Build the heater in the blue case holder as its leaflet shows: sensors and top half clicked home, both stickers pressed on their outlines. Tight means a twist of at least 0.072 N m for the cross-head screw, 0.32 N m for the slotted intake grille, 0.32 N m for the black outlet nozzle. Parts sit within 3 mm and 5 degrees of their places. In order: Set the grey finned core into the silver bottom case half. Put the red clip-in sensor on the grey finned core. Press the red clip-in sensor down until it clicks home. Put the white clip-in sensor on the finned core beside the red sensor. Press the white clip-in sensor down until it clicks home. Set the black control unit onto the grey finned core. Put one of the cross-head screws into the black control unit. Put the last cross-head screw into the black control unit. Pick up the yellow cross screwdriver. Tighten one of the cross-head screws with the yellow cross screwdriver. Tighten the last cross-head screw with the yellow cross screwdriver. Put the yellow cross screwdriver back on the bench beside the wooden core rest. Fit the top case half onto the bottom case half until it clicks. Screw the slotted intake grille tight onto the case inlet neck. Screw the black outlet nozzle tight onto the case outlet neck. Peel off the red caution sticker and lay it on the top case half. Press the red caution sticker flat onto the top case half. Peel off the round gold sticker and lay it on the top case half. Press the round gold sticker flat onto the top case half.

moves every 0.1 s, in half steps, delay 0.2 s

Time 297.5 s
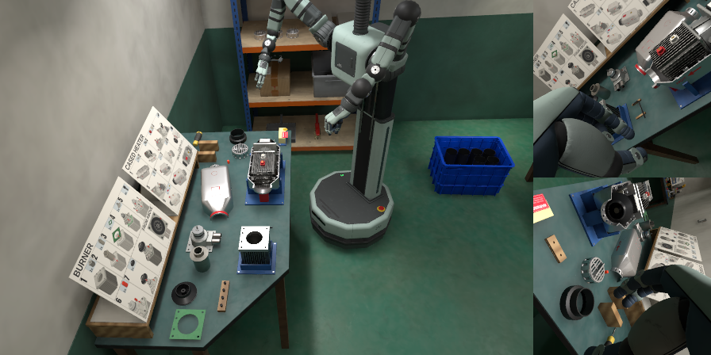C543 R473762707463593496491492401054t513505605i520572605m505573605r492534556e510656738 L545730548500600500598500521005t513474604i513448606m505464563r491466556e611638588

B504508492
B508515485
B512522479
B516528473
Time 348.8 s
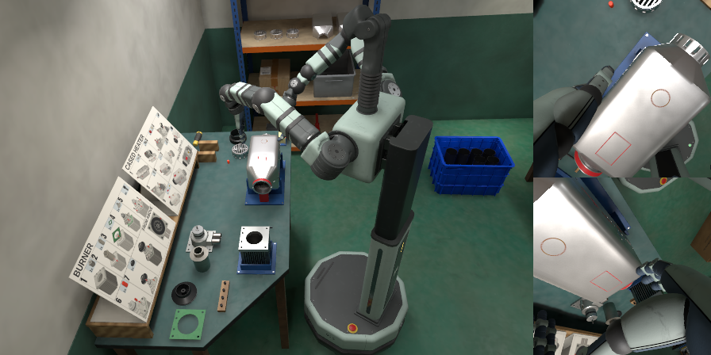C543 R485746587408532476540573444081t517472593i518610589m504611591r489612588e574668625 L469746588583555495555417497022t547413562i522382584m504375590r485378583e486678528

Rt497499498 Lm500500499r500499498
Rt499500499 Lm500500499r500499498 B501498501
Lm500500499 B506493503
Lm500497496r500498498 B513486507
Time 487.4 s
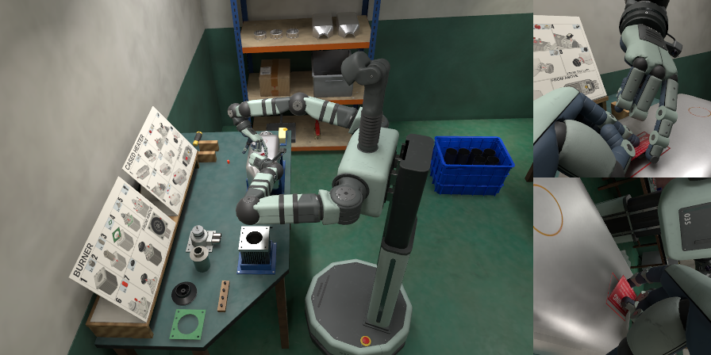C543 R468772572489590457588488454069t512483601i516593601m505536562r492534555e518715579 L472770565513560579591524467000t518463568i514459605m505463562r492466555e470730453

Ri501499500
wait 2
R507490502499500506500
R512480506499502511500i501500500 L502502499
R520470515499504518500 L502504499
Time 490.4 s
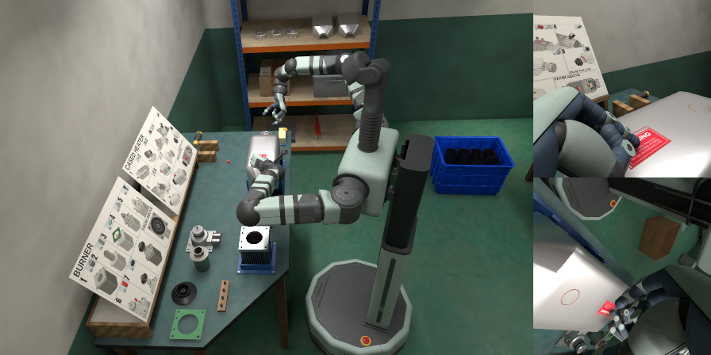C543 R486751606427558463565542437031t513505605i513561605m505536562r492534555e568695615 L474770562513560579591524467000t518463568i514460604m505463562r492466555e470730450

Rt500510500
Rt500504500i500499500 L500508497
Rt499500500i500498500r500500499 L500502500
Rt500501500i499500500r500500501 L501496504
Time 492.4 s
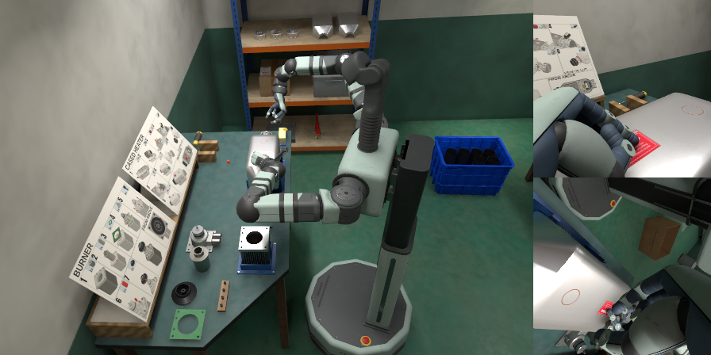C543 R486751606427558463565542437011t513522605i513556605m506536563r492534556e568695615 L474770566513560579591524467000t518463568i514457605m505463562r492466555e470731454

L502514496
hold
Li501503499
hold
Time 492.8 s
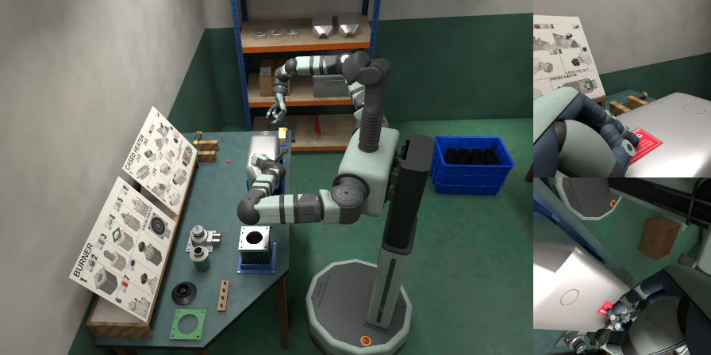C543 R486751606427558463565542437011t513522605i513556605m506536563r492534556e568695615 L474770566512559579591525467000t518463568i514458605m505463562r492466555e470731454

Li500504499
Li500504499
Li500502499
Li500504499
R498498497 Li500503499
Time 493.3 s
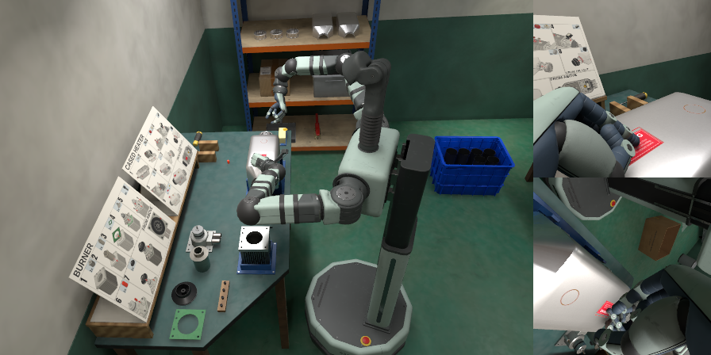C543 R486751606427558463565542437011t513522605i513556605m506536563r492534556e568695615 L474770566512559579591525467000t518463568i515459605m505463562r492466555e470731454

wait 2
R500498497
Li500504499
hold
R507508509504500505500 L503510498
R519528531511498514500 L502506496i500503499
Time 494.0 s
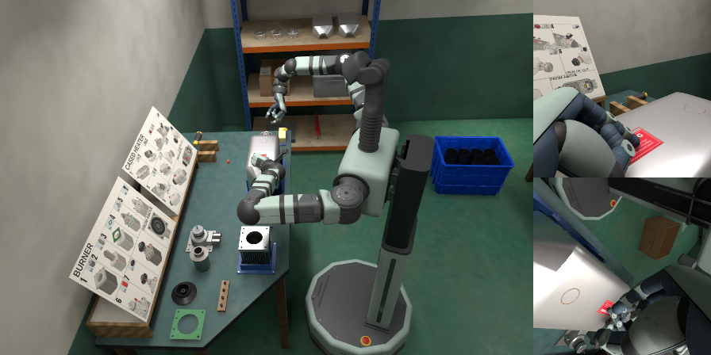C543 R486751606427558463565542437011t513522605i513556605m506536563r492534556e567695615 L474770566512559579591525467000t518463568i515459605m505463562r492466555e470731454

R532548554519496521500 L502496496
R542562572523494525500 L503484498
R545568579525494529500 L494468502498504501500
R546570581526494530500 L482458509500508500500i500499500
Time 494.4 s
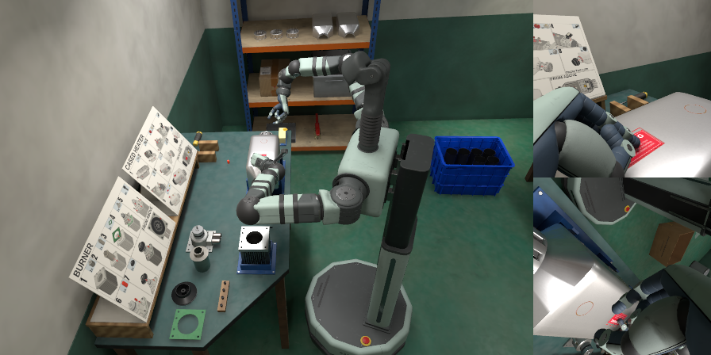C543 R490758615422553467561555443011t513522605i513556605m506536563r492534556e575698618 L474770565513560579591524467000t518463568i515462604m505463562r492466555e470730454

R546572578525494529500 L464456516500512500500i500498501
R545572579525494529500 L447458524500516500500i500499500
R543570580526494530500 L438460528500520500500
R545572579526494530500 L440462530500522500500i500499500e501492517
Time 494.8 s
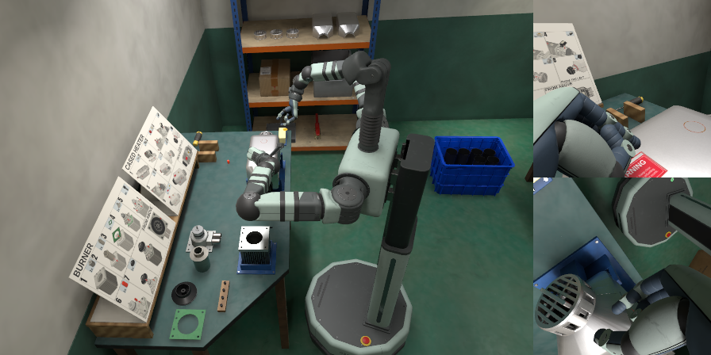C543 R499774633413540471549576457011t513522605i513556605m506536563r492534556e585707623 L468761569518561577589524461000t518463568i515461604m505463562r492466555e470724454

R546572581525496529500e526546510 L443464528500520500500
R546570581525496529500e513552510 L452470523500516500500
R542562572524494527500 L468476515502512499500
R534552560520496522500 L485488504
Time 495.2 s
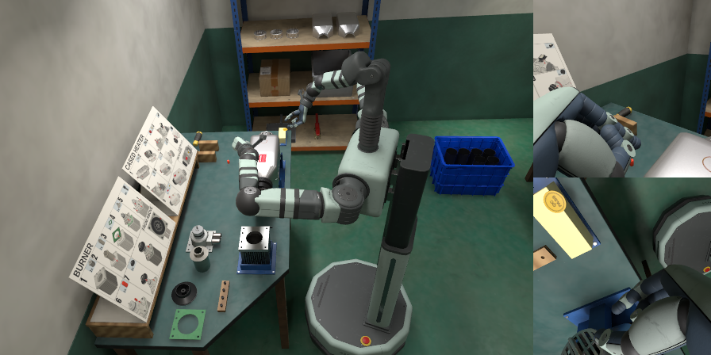C543 R508789651407525473531592475011t513522605i513556605m506536563r492534556e591718625 L456754575529561574582524448000t518463568i515462604m505463562r492466555e470721458

R527542547518498519500 L498496497501500502500
R524536543515498516500
R519532536512498516500 L502500496
R510532528511498514500
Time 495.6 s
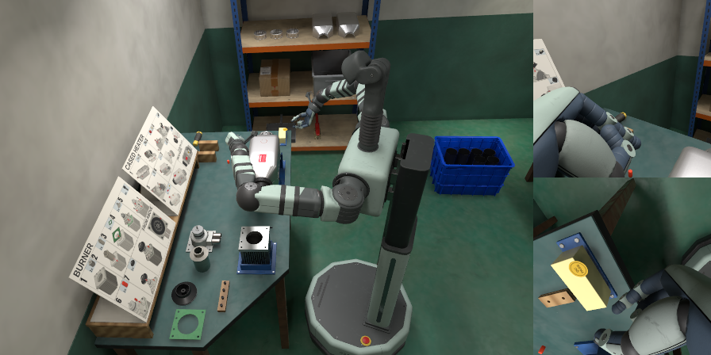C543 R515800664405513473516598490011t513522605i513556605m506536563r492534556e591729626 L453752577532561573580524445000t518463568i515462604m505463562r492466555e470721459

R507532525512498511500
R502532522510498510500
R485534510506500508500
R472534497504500505500
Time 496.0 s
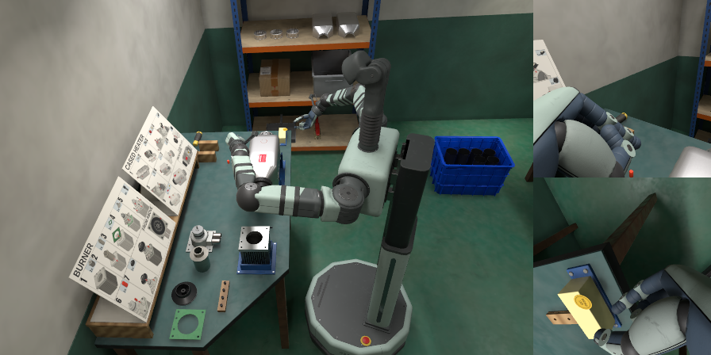C543 R517807671404506471507600498011t513522605i513556605m506536563r492534556e586742625 L453752577532561573580524445000t518463568i515462604m505463562r492466555e470721459

R479520493
R493504495
hold
hold
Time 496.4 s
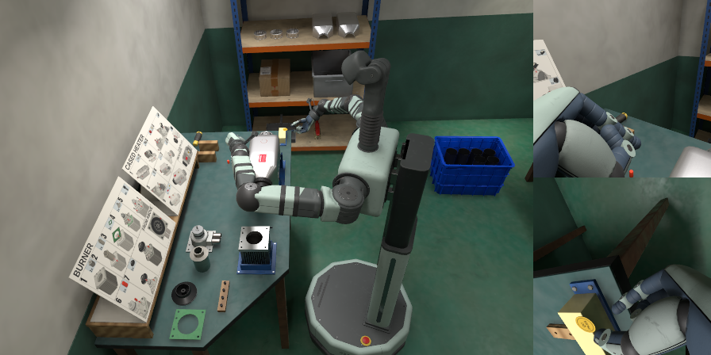C543 R513813672404504471504600501011t513522605i513556605m506536563r492534556e582750624 L452752577532561573580524445000t518463568i515462604m505463562r492466555e470721459

hold
hold
R501496494
L502498496
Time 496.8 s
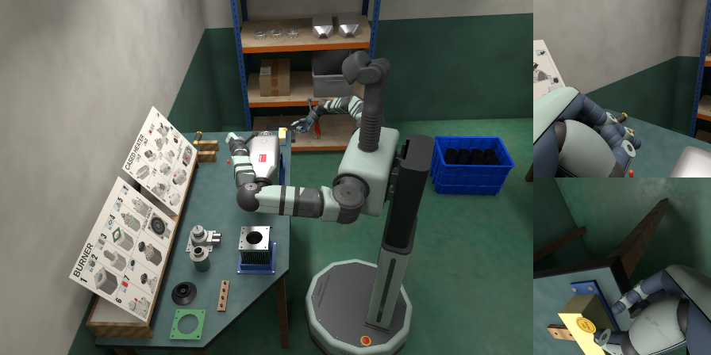C543 R513813672404504471504600501011t513522605i513556605m506536563r492534556e582750624 L453752577532561573580524445000t518463568i515462604m505463562r492466555e470721459

R501496494
hold
hold
hold
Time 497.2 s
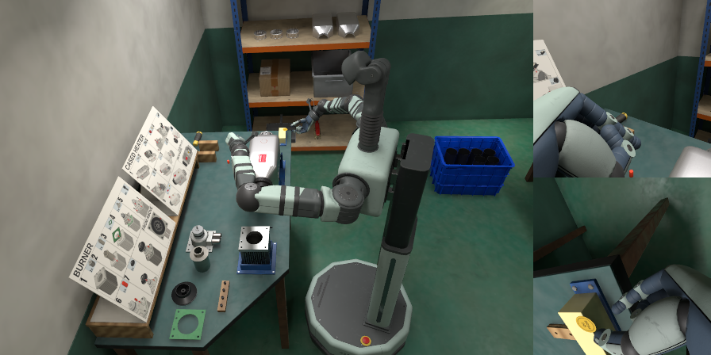C543 R512813672404504471504600501011t513522605i513556605m506536563r492534556e582749624 L453752577532561573580524445000t518463568i515462604m505463562r492466555e470721459

R492498493501500502500
R483498491
R476498489501498502500
R473498488
R480498491
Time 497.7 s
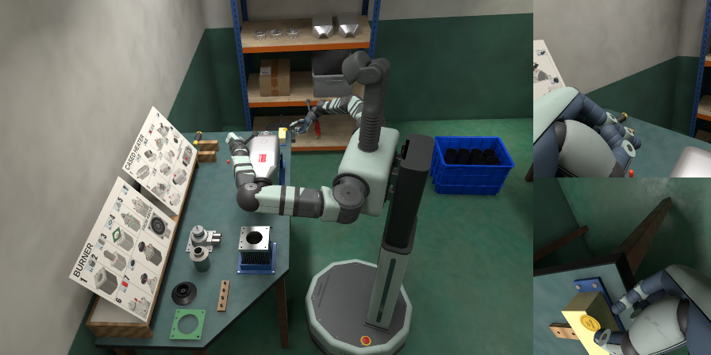C543 R509813671404503471503600501011t513522605i513556605m506536563r492534556e580750624 L453752577532561573580524445000t518463568i515462604m505463562r492466555e470721459

R487496493
L502498496
hold
hold
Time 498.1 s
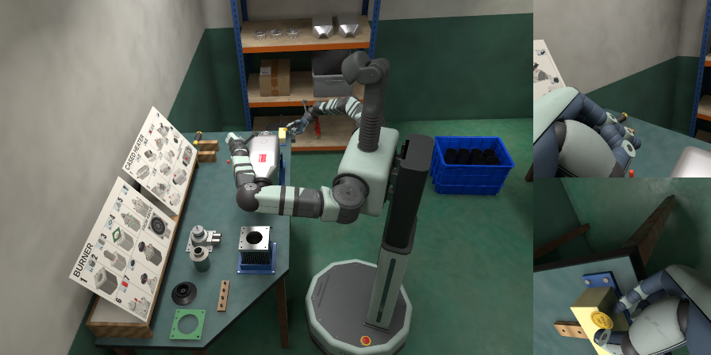C543 R506813670404503471503600501011t513522605i513556605m506536563r492534556e578750623 L453752577532561573580524445000t518463568i515462604m505463562r492466555e470721459

Ri500499500
Rt500502500i500498500
Rt499506500i500495500
hold
Rt500506500i501494500
Rt500506500i501494500
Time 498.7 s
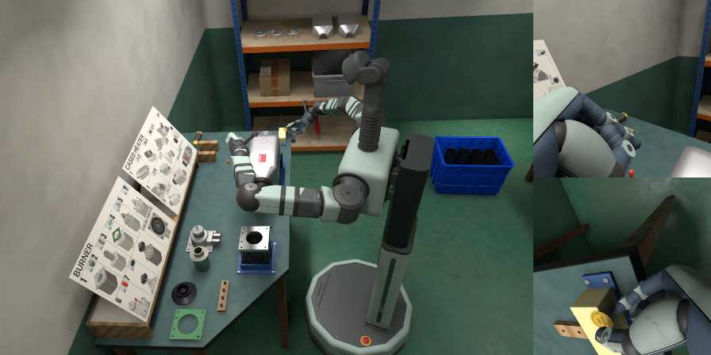C543 R506813670404503471503600501006t512527605i513553606m506536563r492534556e578750623 L453752577532561573580524445000t518463568i515462604m505463562r492466555e470721459

Rt500505500i501493500
Rt500505500i501492500
Rt500505500i501492499
Rt500504498i501494497m500500498r500500499
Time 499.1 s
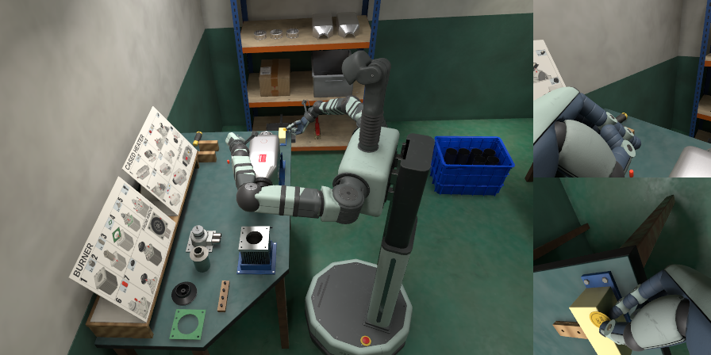C543 R506813670404503471503600501000t513532605i513548607m506536563r492534556e578750623 L453752577532561573580524445000t518463568i515462604m505463562r492466555e470721459

Ri501497498r500500498
Rt501507498i501494498m500500497r500500497
Ri501494499
Rm500500498r500500498
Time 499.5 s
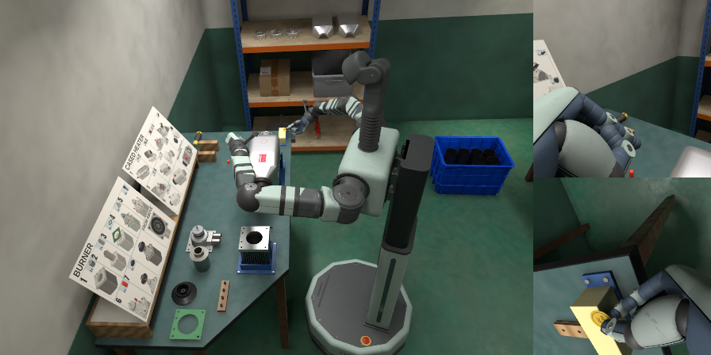C543 R506813670405503471503600501000t513534604i514544605m506537561r492534554e578750623 L453752577532561573580524445000t518463568i515462604m505463562r492466555e470721459

R498492494
R504466489
R511438481497502500500
R506430469494504499500
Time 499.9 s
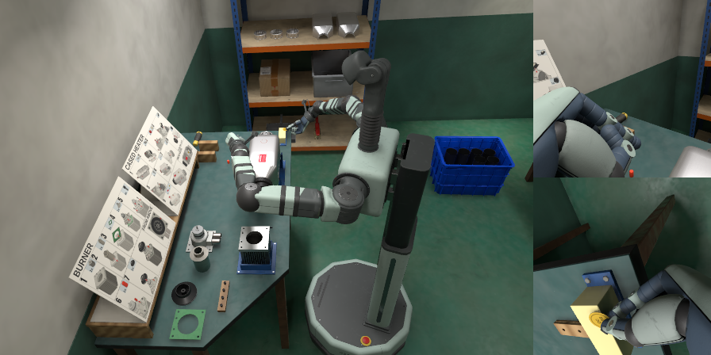C543 R506811670405503470503600501000t513534605i514544606m506537559r492534552e580746624 L453752577532561573580524445000t518463568i515462604m505463562r492466555e470721459

R498438458495504497500e542430505
R490442452493506495500
R480440439491506495500
R469434425489506496500
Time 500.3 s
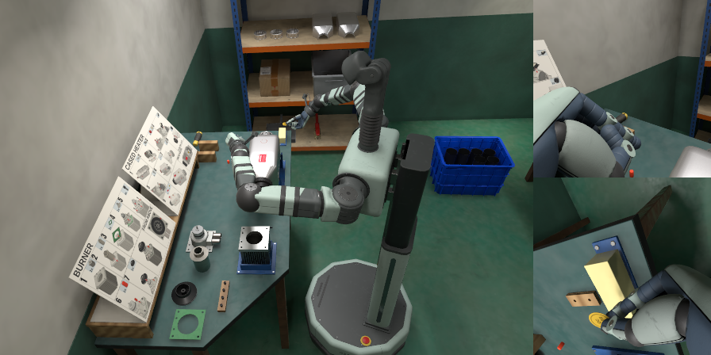C543 R505798662404504474505600497000t513534605i514544606m506537559r492534552e591730626 L453752576532560573580524445000t518463568i515462604m505463562r492466555e470721458

R461428416489508496500
R459424410489508493500
R460424407488508492500
R460424407487510493500
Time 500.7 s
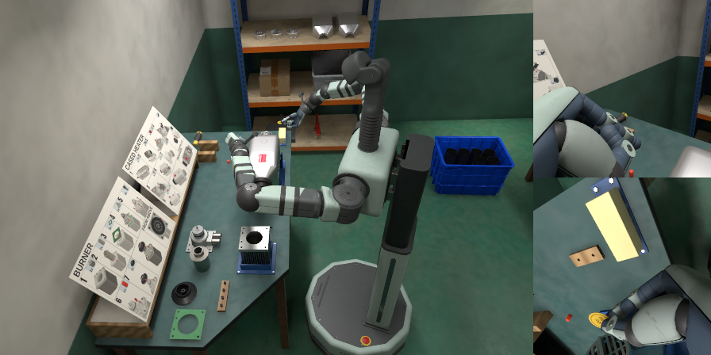C543 R498783645402506479508599489000t513534605i514544606m506537559r492534552e599725625 L453752577532561573580524445000t518463568i515462604m505463562r492466555e470721459

R460424407488510494500
R460424407488508494500
R460426407488508494500
R460426407488508494500
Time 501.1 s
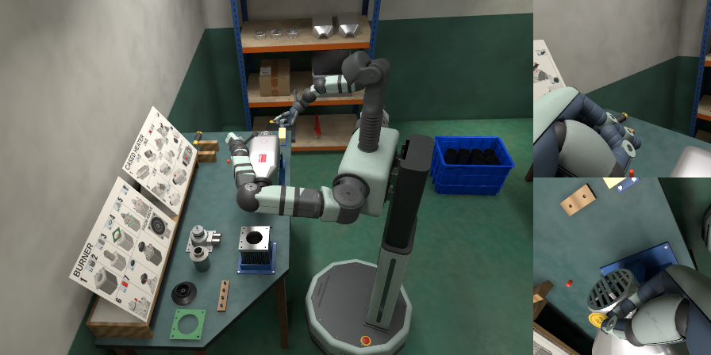C543 R489767626401509486512597479000t513534605i514544606m506537559r492534552e598720625 L453752577532561573580524445000t518463568i515462604m505463562r492466555e470721459

R458428408488508494500
R460432411488508494500
R469454425491508495500
R478486446493506498500
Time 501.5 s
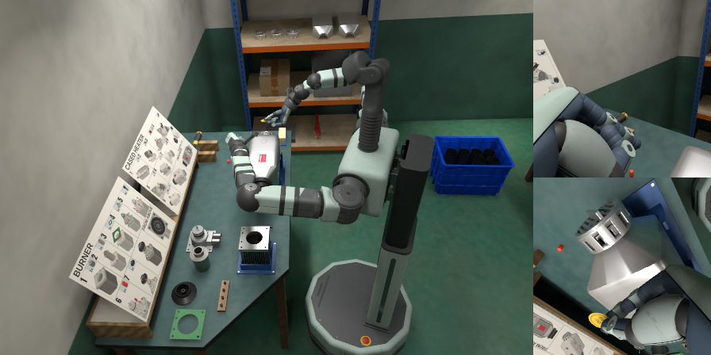C543 R479753607401513491515594470000t513534605i514544606m506537559r492534552e590708623 L453752577532561573580524445000t518463568i515462604m505463562r492466555e470721459

R489504470496502498500
R497504490
R500498497
hold
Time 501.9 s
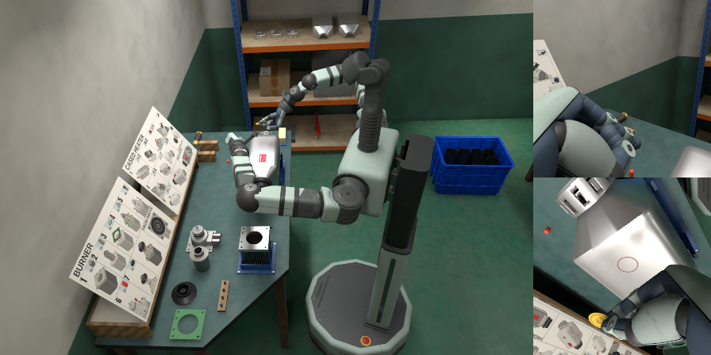C543 R476752600401515493516593466000t513534605i514544606m506537559r492534552e585704622 L453752577532561573580524445000t518463568i515462604m505463562r492466555e470721459

hold
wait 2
R503500500
hold
hold
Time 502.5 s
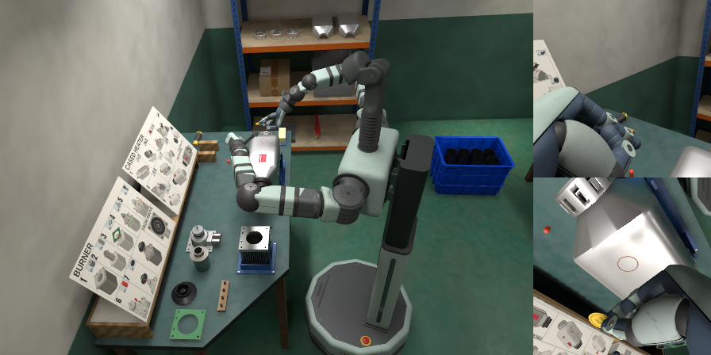C543 R476752600401515493516593466000t513534605i514544606m506537559r492534552e585704622 L453752577532561573580524445000t518463568i515462604m505463562r492466555e470721459

hold
Rt501504499i501496499 L507502502
Rt500501500i500499500 L515508509
Rt500499500i500501500 L521512514
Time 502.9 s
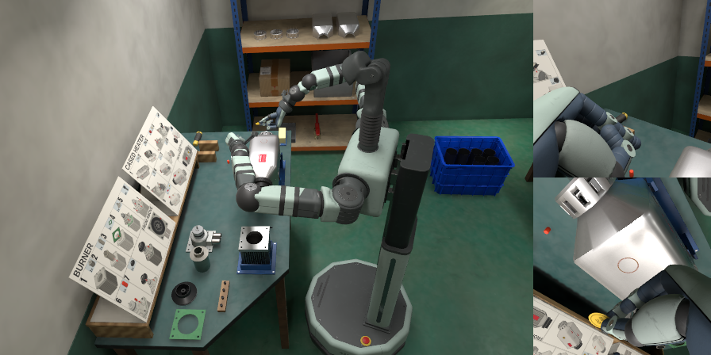C543 R476752600401515493516593466000t513534605i514544606m506537559r492534552e585704622 L453752577532561573580524445000t518463568i515462604m505463562r492466555e470721459

L522512515
Ri499502500 L524512517
Rt500500499i499503501 L524514517
Rt500498499i499506500 L522514515
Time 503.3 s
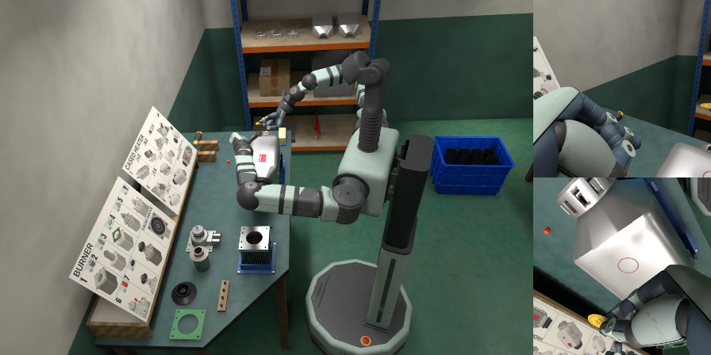C543 R476752600401515493516593466000t512532605i514543605m506537559r492534552e585704622 L457755581532561573580524445000t518463568i515462604m505463562r492466555e471723463

Rt500494499i499511499m500500501r500500501 L522512515
Rt500491500i499511499m500500502r500500502 L520510512
Rt500490500i499511499m500500503r500500503 L517508509
Rt500490500i499511500 L511504504
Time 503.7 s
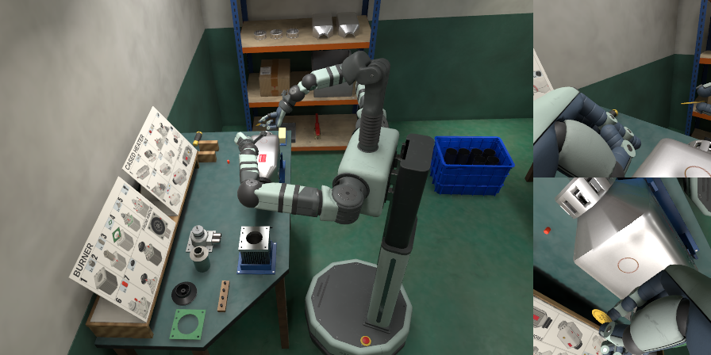C543 R476752600401515493516593466004t512527604i513551605m506536560r492534553e585704622 L462758585532561573580524445000t518463568i515462604m505463562r492466555e471724466

Rt501490500i500510500
Rt500489500i500510500
Rt500489500i500511500 L500498497
Rt500488500i500511500
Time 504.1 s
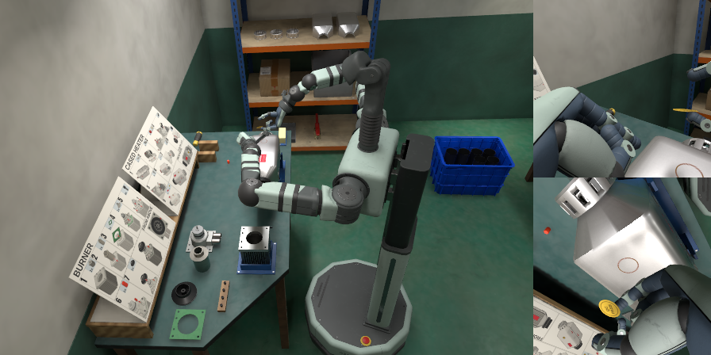C543 R476752600401515493516593466023t513515605i513564605m506536562r492534555e585704622 L463759586532561573580524445000t518463568i515462604m505463562r492466555e471724467

Rt500488500i500511500
Rt500488500i500511500m500500501
Rt500489500i500511500
Rt500490498i500510498
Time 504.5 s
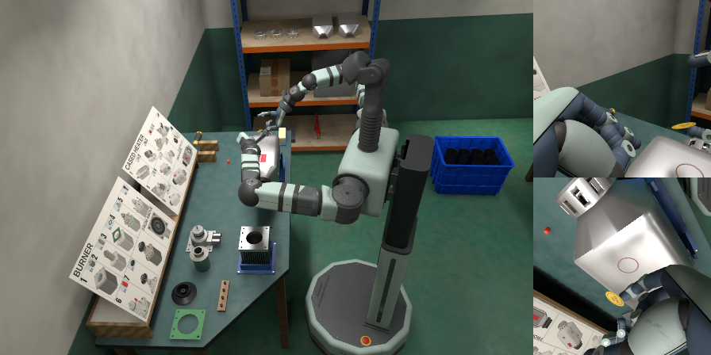C543 R476752600401515493516593466045t512500605i512579605m506536562r492534555e585704622 L463759586532561573580524445000t518463568i515462604m505463562r492466555e471724467

hold
hold
hold
hold
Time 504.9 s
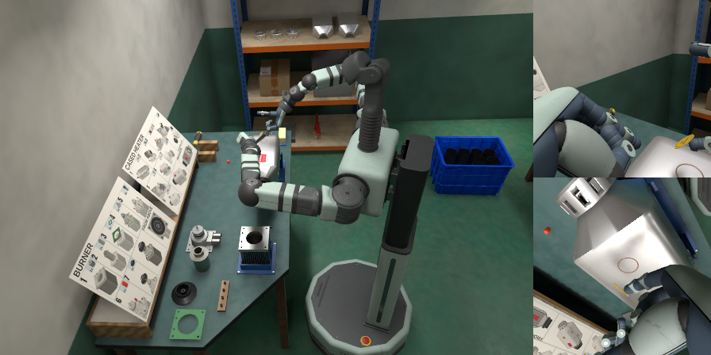C543 R476752600401515493516593466059t512490603i512588604m506536563r492534555e585704622 L463759586532561573580524445000t518463568i515462604m505463562r492466555e471724467

hold
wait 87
R498506497498496494500
R494514499496492485500
R492520499495490481500
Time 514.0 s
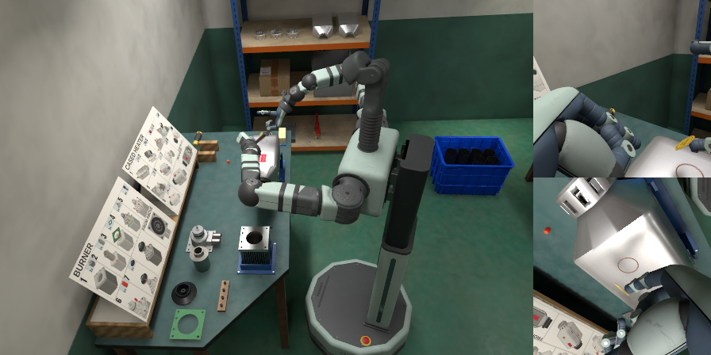C543 R476752600401515493517593466060t512490603i512589604m506536563r492534555e584704622 L463759586532561573580524445000t518463568i515462604m505463562r492466555e471724467

R490520500495490481500
R494518499496492485500
R499514498497496490500
R499508498498498488500
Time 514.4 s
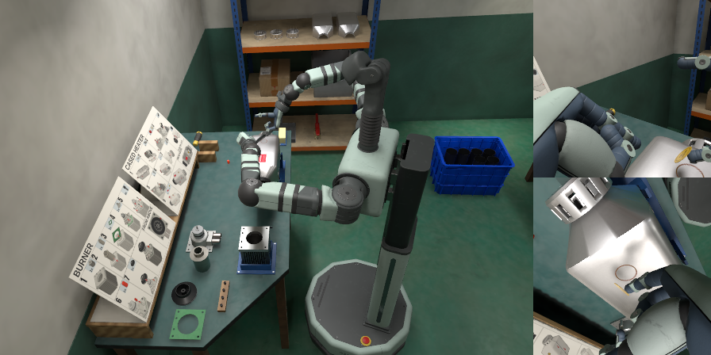C543 R474757601405528485531588464060t512490603i512589603m506536563r492534555e577701620 L463759586532561573580524445000t518463568i515462604m505463562r492466555e471724467

R498506497500500484500
R496502495499500480500
R495500497499500476500
R495502497500500474500
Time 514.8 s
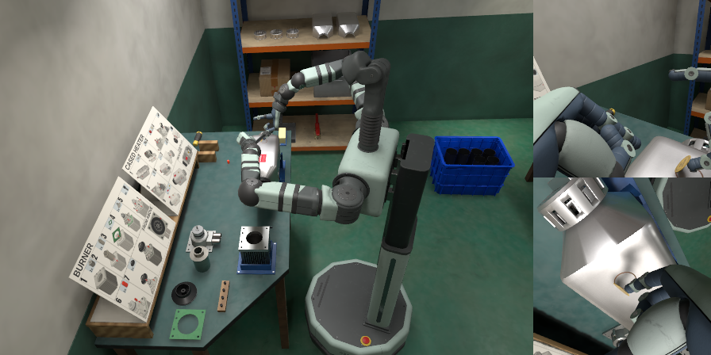C543 R474759601409537484541584464060t512490603i512589603m506536563r492534555e571698618 L463759586532561573580524445000t518463568i515462604m505463562r492466555e471724467

R496504498499500476500
R496504498499500476500
R496502498500500474500
R495502497500500474500
